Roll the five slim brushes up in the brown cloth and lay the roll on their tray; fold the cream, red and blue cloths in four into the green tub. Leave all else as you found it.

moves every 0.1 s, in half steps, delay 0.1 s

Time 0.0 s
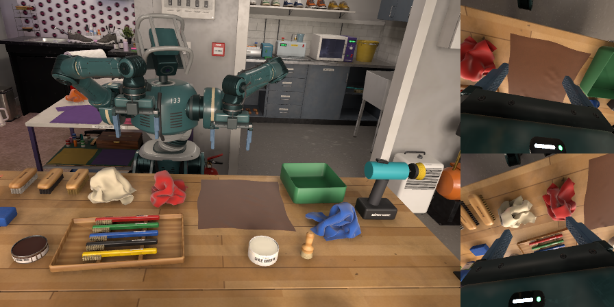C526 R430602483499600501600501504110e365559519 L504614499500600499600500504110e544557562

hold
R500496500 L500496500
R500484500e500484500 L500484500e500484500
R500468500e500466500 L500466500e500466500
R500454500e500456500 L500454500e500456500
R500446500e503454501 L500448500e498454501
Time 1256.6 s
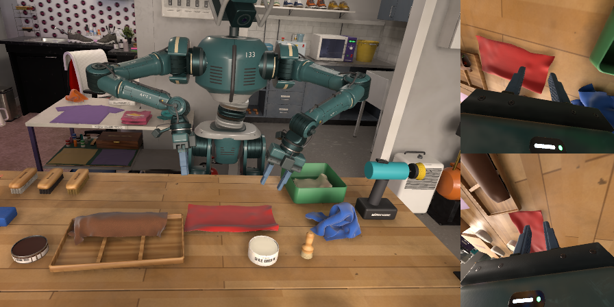C526 R468627474515591461497540591025e390564520 L536630465470595496595531503048e608559517

R467458514517502504500 L459488507495500474500
R467460514517502504503 L460490509495500474506
R469464514515500504500e488470512 L462490508494500476500
R472468510513500505500e489474509 L466492508496498480506e446472476
R477474508511502504500 L472492506497498484500e452480480
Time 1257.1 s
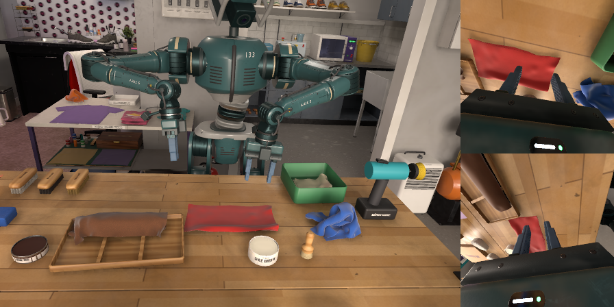C526 R459617478511596475496526597028e386556524 L525627467493599491600507503064e594553508

R483482505510502502500 L479494503497500488500e466490487
R492492501504500500500 L490498502498500495500
R498498501500500500503 L498500501499500498500
hold
hold
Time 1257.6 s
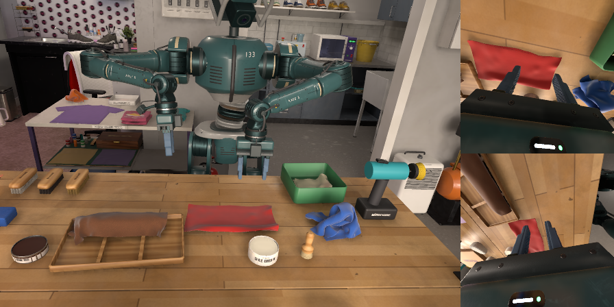C526 R456613479510597480497521598031e385554526 L522626468500599489600500503066e587549505

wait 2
L491510489500500500505
L480520478500498500509
L469528470
L465532465498498501505
L464534463497496499500
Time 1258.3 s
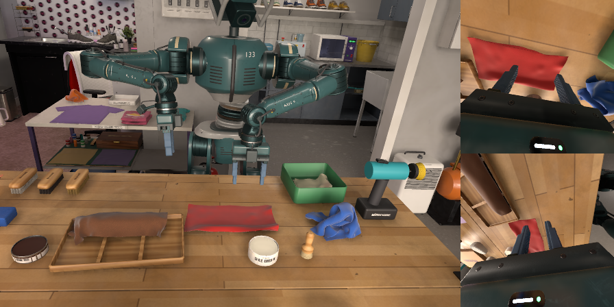C526 R456613479510597479497521598031e385554526 L518629464501599490600500504075e581552503

L467534464497496499505
L471534469
L478534475
L486532482498500501500
L490530487
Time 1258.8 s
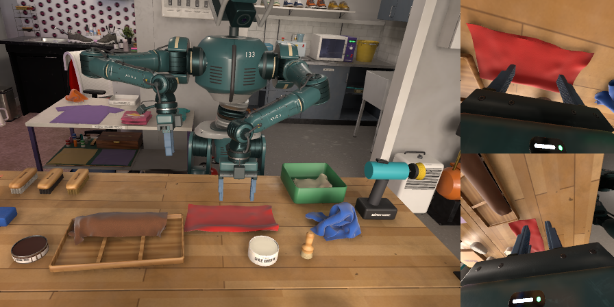C526 R456613479510597479497521598031e385554526 L510639455501599489600499506084e568561501

L492530491
L494530492e483514501
L495528493e486510502
L495524493
L496522495
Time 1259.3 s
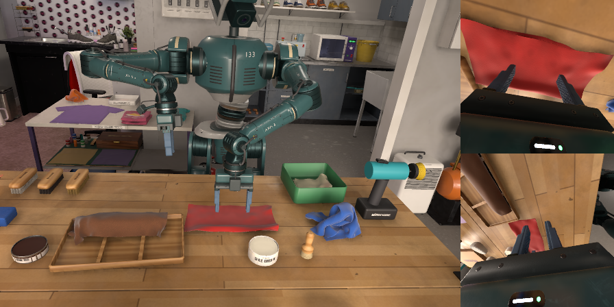C526 R456613479510597479497521598031e385554526 L508647452501599488600500506084e563565501

L497518497
hold
L500502500
hold
hold
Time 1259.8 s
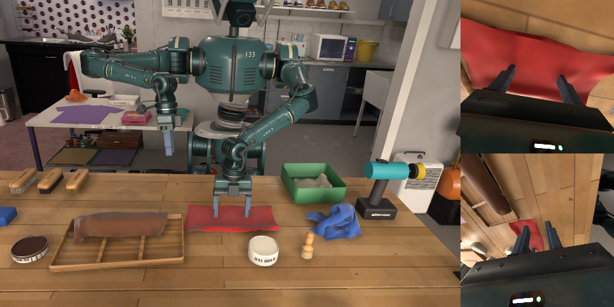C526 R456613479510597479497521598031e385554526 L507651452501599488600500506084e561568501

L500502500
L500504500
L500506500
L500508500
L500508500
L500508500
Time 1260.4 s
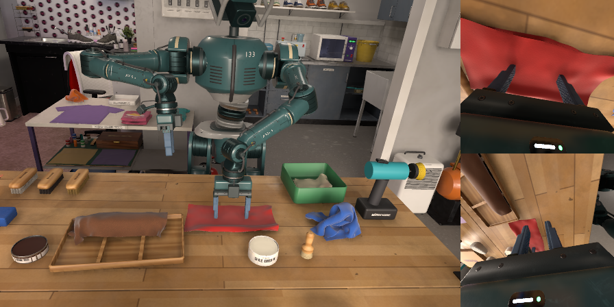C526 R456613479510597479497521598031e385554526 L507652451501599488600500506084e561569501

L500510500
hold
hold
L500508500500500500490
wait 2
L501508502500500500497
hold
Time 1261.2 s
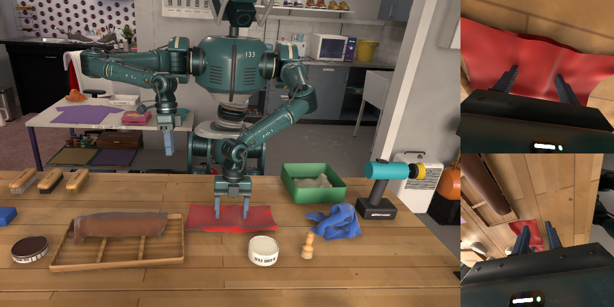C526 R456613479510597479497521598031e385554526 L507652451501599488600500506075e561569501

hold
L503508501502500499490
hold
hold
hold
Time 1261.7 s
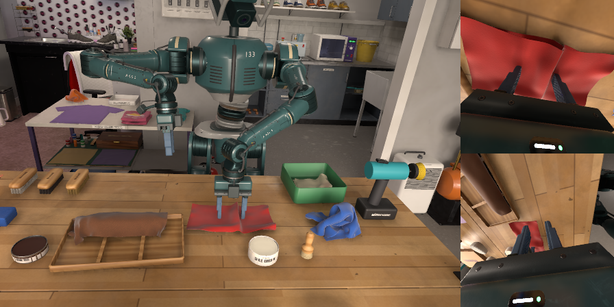C526 R456613479510597479497521598031e385554526 L507652451501599488600500506063e561569501

L500508500500500500490
hold
hold
hold
L501508502500500500490
hold
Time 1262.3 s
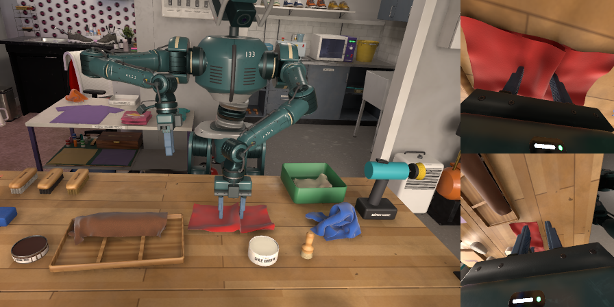C526 R456613479510597479497521598031e385554526 L507652451501599488600500506053e561569501

L503508501500500500497
hold
L501506502502500499490
hold
L500508500
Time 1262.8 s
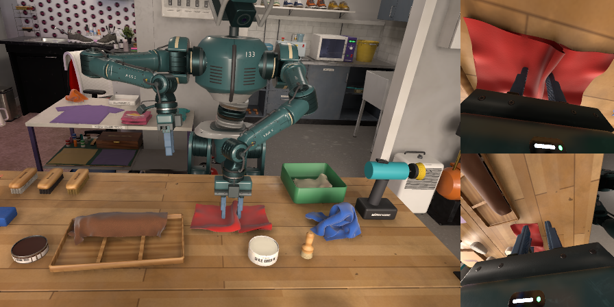C526 R456613479510597479497521598031e385554526 L507652451501599488600500506033e561569501

hold
L500508500500500500490
hold
L501508502500500500497
hold
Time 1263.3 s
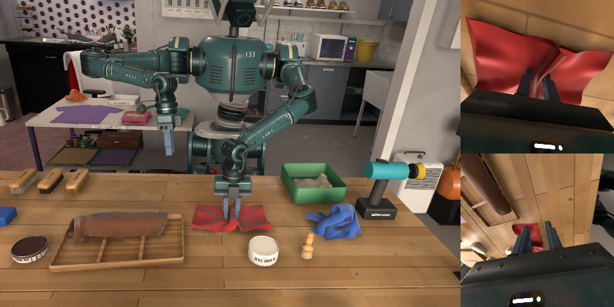C526 R456613479510597479497521598031e385554526 L507652451501599488600500506023e561569501

L501508502500500500490
hold
L500508500500500500497
hold
L501508502500500500495
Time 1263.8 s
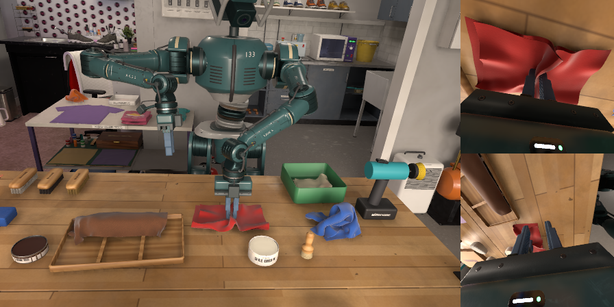C526 R456613479510597479497521598031e385554526 L507652451501599488600500506010e561569501

L501508502500500500495
L498508501
hold
hold
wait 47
L500498500
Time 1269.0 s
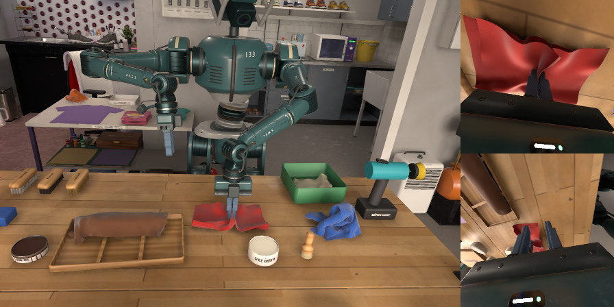C526 R456613479510597479497521598031e385554526 L507652451501599487600500506003e561569501

L498494501
L498486501
L499480503
L500478500
L502480499
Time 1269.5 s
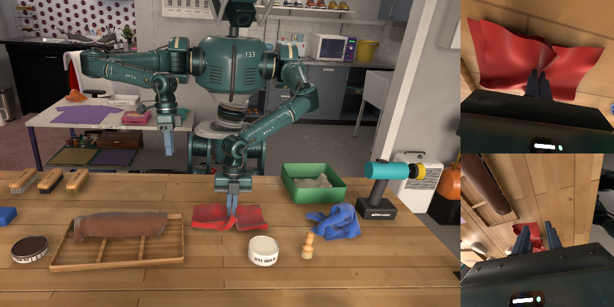C526 R456613479510597479497521598031e385554526 L507648452501599488600500506003e562567501

L500482500
L500486500
L500492500
hold
hold
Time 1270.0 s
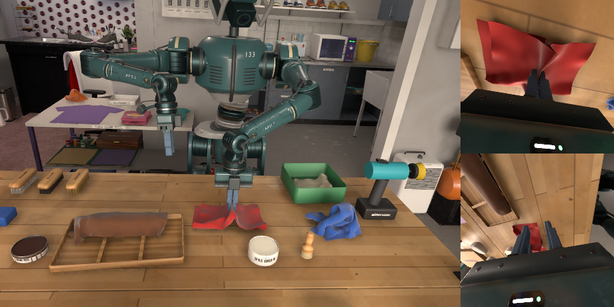C526 R456613479510597479497521598031e385554526 L507645452501599488600500506003e563565501

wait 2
L501494502502500499500
L501486502
L501478502503498501500
L502476504
L502474504503498501500
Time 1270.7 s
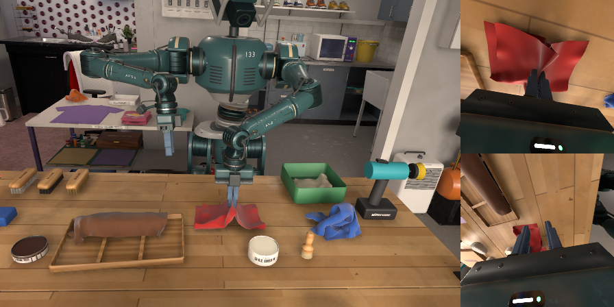C526 R456613479510597479497521598031e385554526 L507641452501599489600500507003e564564501

L502472504
L502472504504498498500
L501476502
L501480502e502486499
L501484502503500501500e502486499
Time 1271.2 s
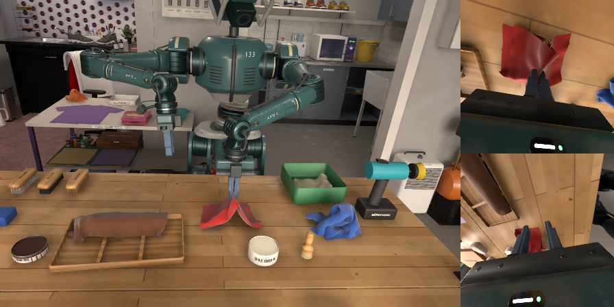C526 R456613479510597479497521598031e385554526 L507634453501600491600500509003e565560500

hold
hold
hold
hold
L501490502
L502480504
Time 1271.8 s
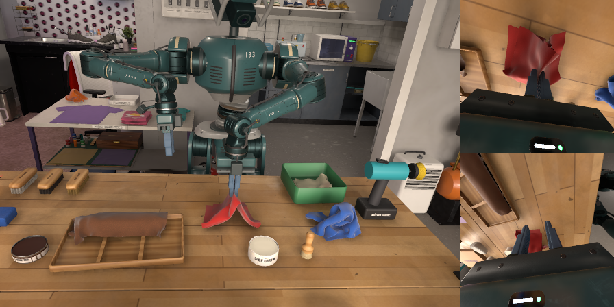C526 R456613479510597479497521598031e385554526 L508633453501600492600500509003e566558500

L504474505500498500500
L506470504502498499500
L506466504
L505464507503500501500
L507462506503498501500
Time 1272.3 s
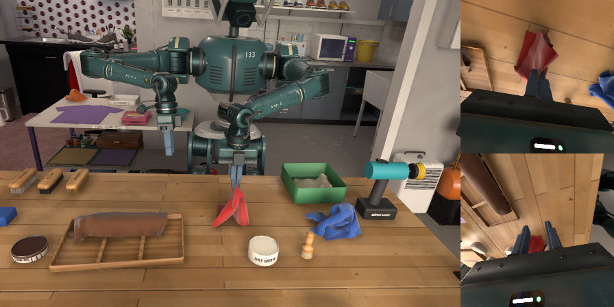C526 R456613479510597479497521598031e385554526 L509624454501600493600500509003e568554500

L508464508
L508466508502500499500
L510466509503500501500e512474503
L514470511504498500500e515476504
L519470513
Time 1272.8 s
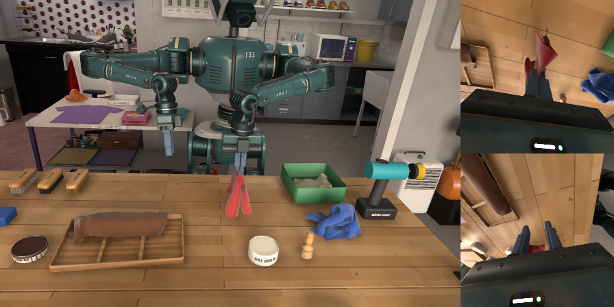C526 R456613479510597479497521598031e385554526 L511615457500600495599500510003e572549501

L525470517
L533468520503500501500
L539468524504498500500
L543470527504498500500
L546472530
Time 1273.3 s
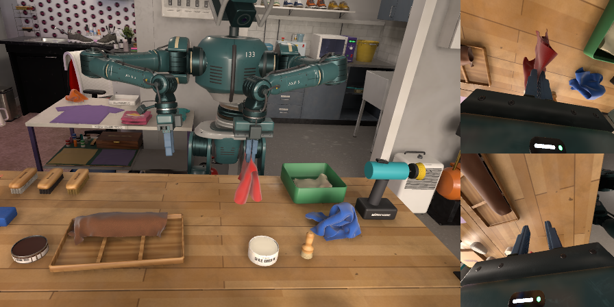C526 R456613479510597479497521598031e385554526 L520606462500600498599500512003e581544504

L550474530504500498500
L552476529
L553480531503500501500e554486529
L553484531503498501500e553488531
L554490529e548496529
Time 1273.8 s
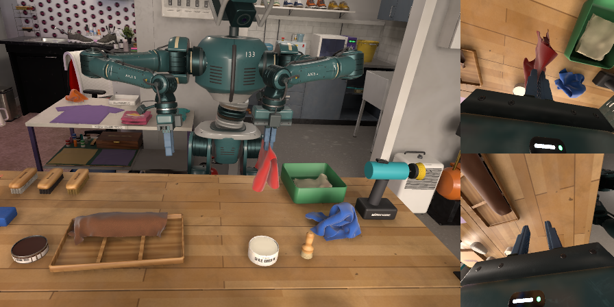C526 R456613479510597479497521598031e385554526 L534600471499600500599501512003e596540510

L554494529502500499500e549498533
L555496531
L558498533
L563498534
L565496533
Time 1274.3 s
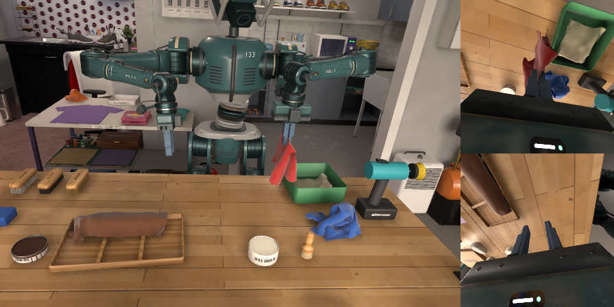C526 R456613479510597479497521598031e385554526 L549598479500600501599500512003e610540520

L567496534
L570498535
L570500535e547506562
L569500533
L566498532
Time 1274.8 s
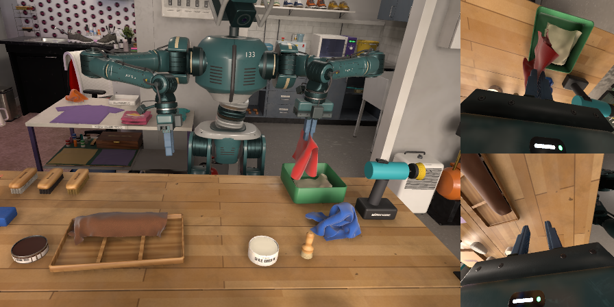C526 R456613479510597479497521598031e385554526 L568598489499600500599501512003e624542536

L566498530
L564498527
L561500524
L557500521
L555502520
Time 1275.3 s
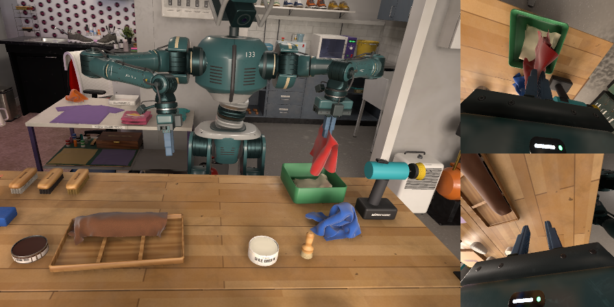C526 R456613479510597479497521598031e385554526 L586598496499600501599501512003e633547553

L553504516
L552506514501500497500
L554508513
L552512514500500496500
L551514512
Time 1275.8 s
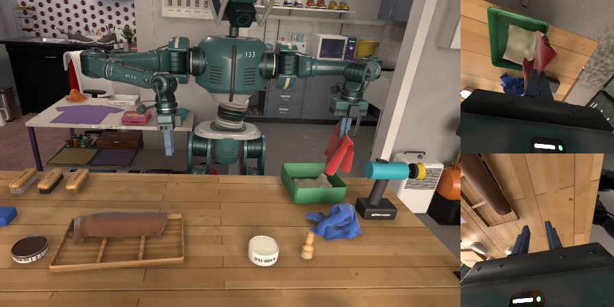C526 R456613479510597479497521598031e385554526 L601599501501600501599499512003e636551565

L549514511500500496500
L544514511
L540512511501500497500
L536512508501500497500
L531510506500500496500
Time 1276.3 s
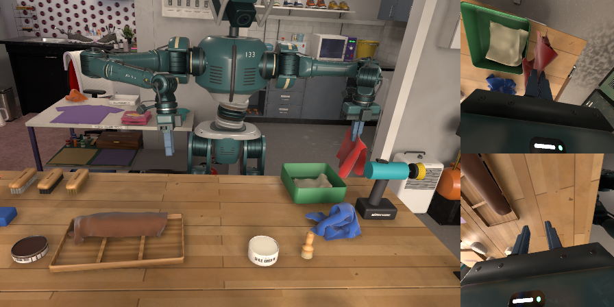C526 R456613479510597479497521598031e385554526 L613603504503600501599496512003e637554573

L524506505
L512504503
hold
hold
hold
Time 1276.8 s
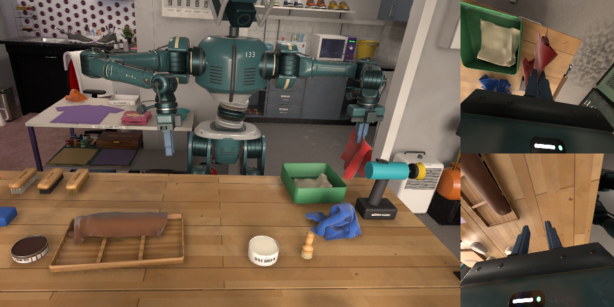C526 R456613479510597479497521598031e385554526 L617605505505600501599495512003e638555576

hold
hold
hold
hold
hold
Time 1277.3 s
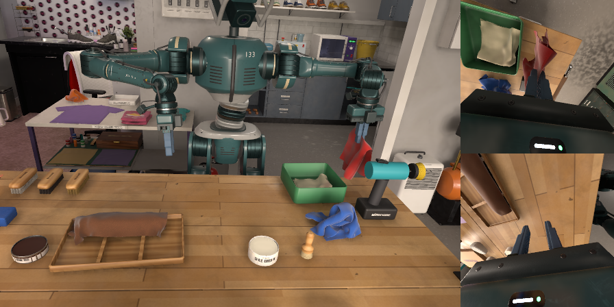C526 R456613479510597479497521598031e385554526 L617605505505600501599495512003e638555576

hold
hold
hold
hold
hold
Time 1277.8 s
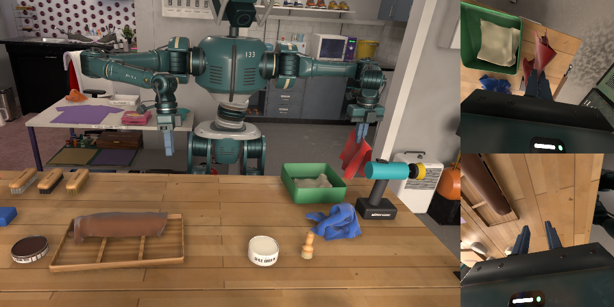C526 R456613479510597479497521598031e385554526 L617604505505600501599495512003e638555575

hold
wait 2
R502500499 L498498501
R508492499501498493500 L490492498501502502500
R514484496504496485503 L482484495499506503500
R516478493505496482500 L475478493499508503500
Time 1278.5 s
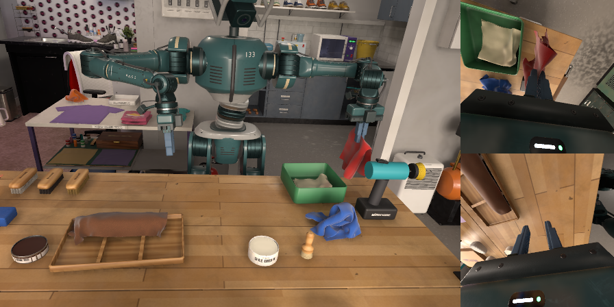C526 R457613479512597480497521598031e384554526 L616604505505600502599495512003e638555575

R523472492506496478505 L471474493500510504500
R527470492507496475500 L468472492500512504500
R526470491506496473500 L466472491500514504500
R525472491506496473500 L464474492502514504500
R523474492505496476503 L461478491501514502500
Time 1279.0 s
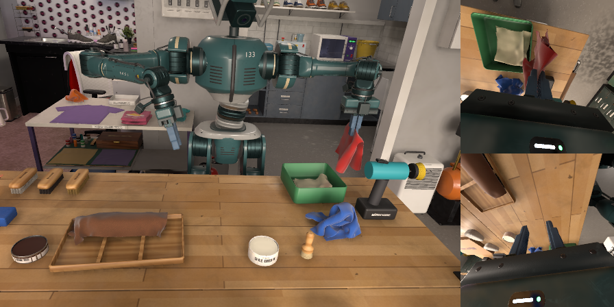C526 R463605477533593486497516599036e383554527 L608597503501600501600499501003e637553571

R524478494503496477500 L460482489499516503500e492482473
R524480496505496476500 L459486487499518503500
R524480496505498476500 L454486485499520503500
R524482494504498479500 L452488484498522501500
R524482494504498479500 L451488482498524501500
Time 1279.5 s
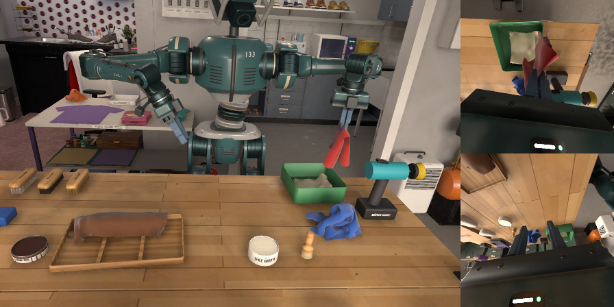C526 R470599475553584492497512599039e383556528 L597592499499600500599501485003e636549563

R524482494505498476503 L448490481498526501500
R524484496505496476500 L445490480498526501500
R524484496504496479504 L445490480498528501500
R523486497504498479500 L445492478498528501500
R522486495504500479500 L445492478496528502500e480480459
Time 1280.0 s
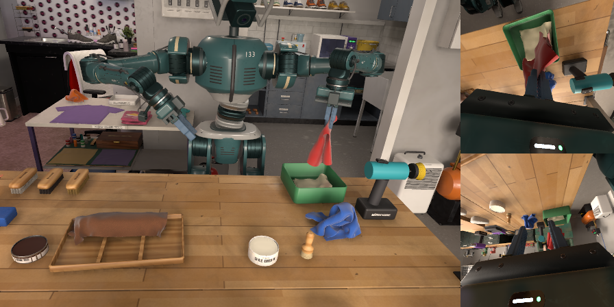C526 R477594474570572497496508600044e383560527 L582589494499600499592500461003e632545551

R523486497504498479500e502508499 L445492480496530502500e475478458
R523486497502498479500 L447492479498530501500
R521486497503500481500 L450494480499528503500
R522488499503500481503 L450494480497528503500
R522488499503498481500 L450494480497530503500
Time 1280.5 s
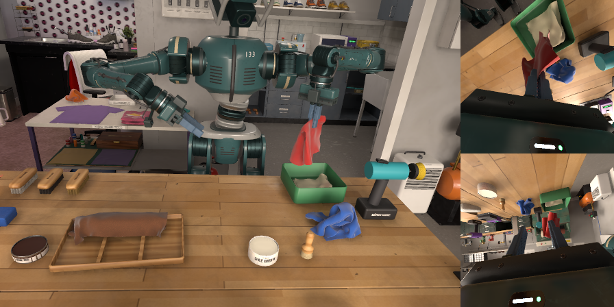C526 R483590473582557499497506600044e384563527 L567587489497600497578500438003e625540539

R522488499503498481500 L450496480497530503500
R521488497504500483500 L450496480497532503500
R521488497504500483500 L449496479497534503500
R522488499503500481500 L449496479498534505500e468490466
R522488499503500481500 L447496479498534505500
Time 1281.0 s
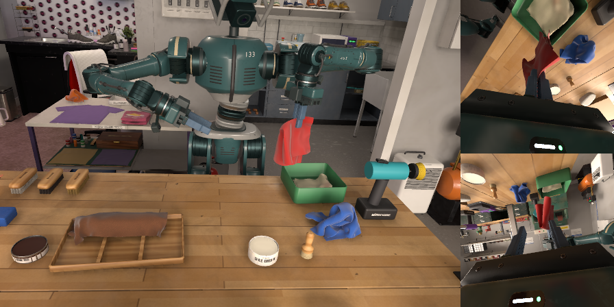C526 R488587473591542502497503600047e386568525 L553586483494600496556500417003e618538529

R522488499502500484500 L449496479496534506500
R521488497502500484503 L452496480496534506500
R519490498503500486500 L454496481499534507500
R517492499503500486500 L457498482499532507500
R515492500503500486500 L460498485498528505500
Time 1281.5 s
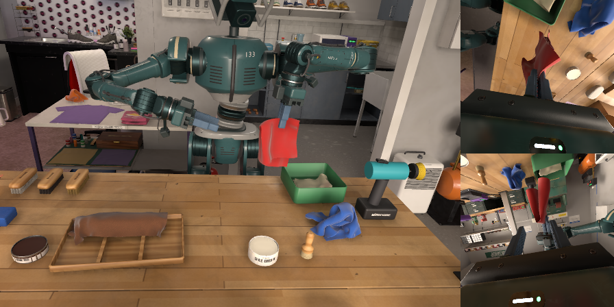C526 R494584472596529502497502600050e388573524 L541584478488599497529501404003e609538520

R515492500501500488500 L466496487497524503500
R513494499500498491500 L471498489499520503500
R509496500501498493500 L478500490499516503500
L487500495499508503500
hold
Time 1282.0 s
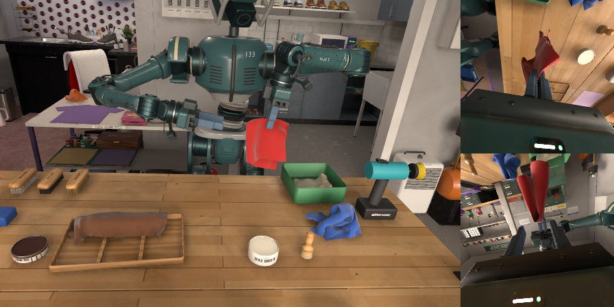C526 R498582472598518504496500600050e391577523 L531584474484599500505501400003e602539515

hold
hold
hold
hold
hold
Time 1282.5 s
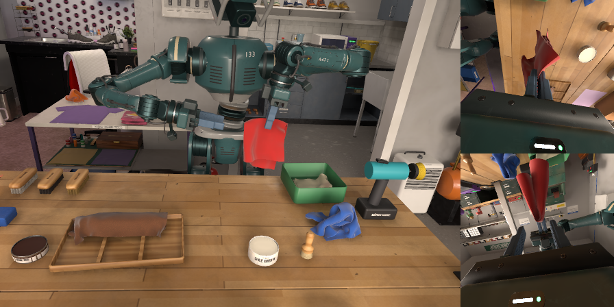C526 R498582472598517504496500600050e391577523 L530584474483599500504500400003e602539514

hold
hold
hold
hold
hold
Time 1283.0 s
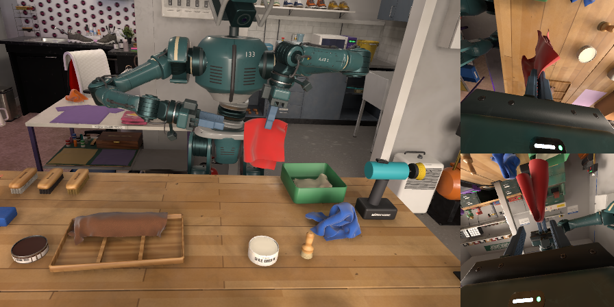C526 R498582472598517504496500600050e391577523 L530584474483599500504500400003e602539515

hold
hold
hold
hold
hold
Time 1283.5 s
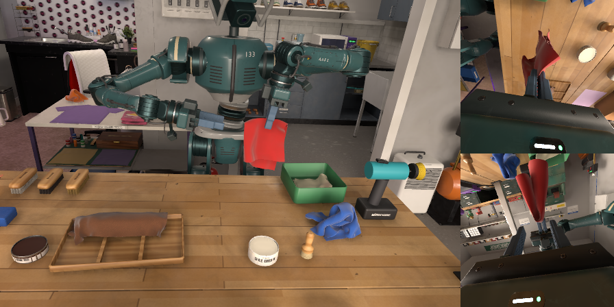C526 R498582472598517504496500600050e391577523 L530584474483599500504500400003e602539515

hold
hold
hold
hold
R496502500500500504500 L512500503501494497500e508492508
R489504500499500507497 L524500509501486497500
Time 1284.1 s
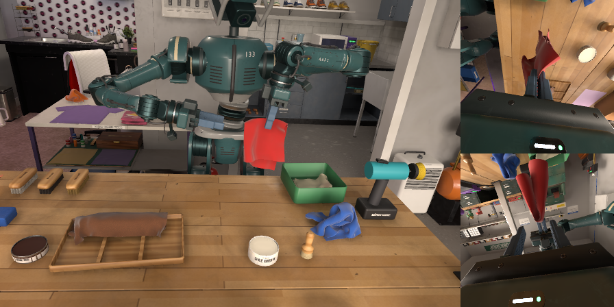C526 R498582472598518504496500600050e391577523 L531584474483599500504500400003e602539515

R484506503498502510500 L532500512501480497500
R481506502499502512500 L535502515502476495500
R478508501497500514500 L540504515502472495500
R478508501498500516500 L544504516502470495500
R477510502499500518500 L547502519502470495500
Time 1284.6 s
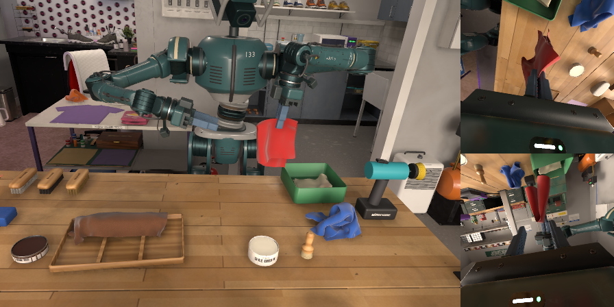C526 R493584472596529503497502600047e388573525 L540585477487599498527501404003e608538520

R475510502497500519496 L549502522502468495500
R475510502497500519500 L551504521502466495500e533494536
R472510501497500519495 L553504521504466494500
R473512503497500519500 L553502521504466494500
R475512502497500519500 L552504519502466495500
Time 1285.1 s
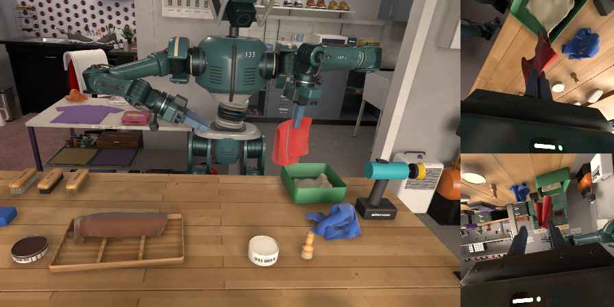C526 R486587473589545501497503600042e385568527 L554586483493600497555501417003e617538528

R475512502497500519500 L550504520500468496500
R475512502496502521497 L550504520503470497500
R476514504496502521500 L548506520503470497500
R476516504496502521500e493476505 L548506520501470497500
R473518503497502523500 L550506520502470499500
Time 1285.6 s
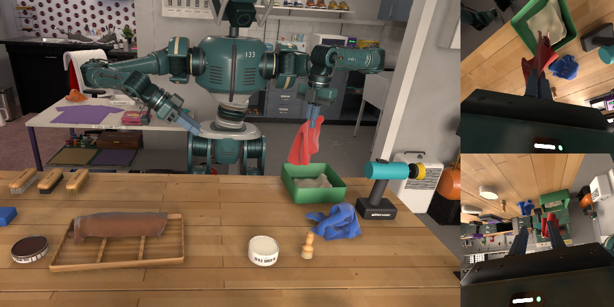C526 R479590474579561499497506600039e383564528 L568587489497600497578500437003e625540538

R471518504495502524500 L552506519502470499500
R472520506494502527500 L553508521504470498500
R470520507494502527496 L553508521504468498500
R471522508494502527500 L553508521502468499500
R471522508495504528500 L553510521502470499500
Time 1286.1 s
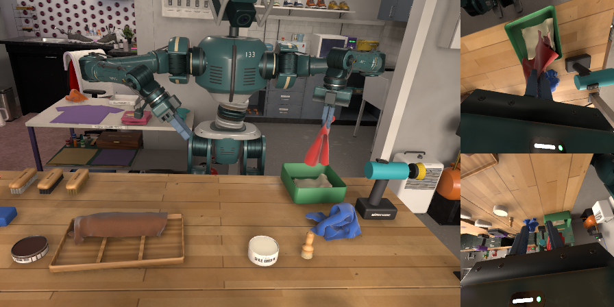C526 R471596475563578494497510599035e382559530 L582589494499600498593501463003e632544550

R473522508495504528500 L551510521504470498500
R474522505496504526500 L550510520504472498500
R474522505495502524500 L548512516502474499500
R476520506495502524497 L548512516502476499500
R479518507496504521500 L546512515502480499500
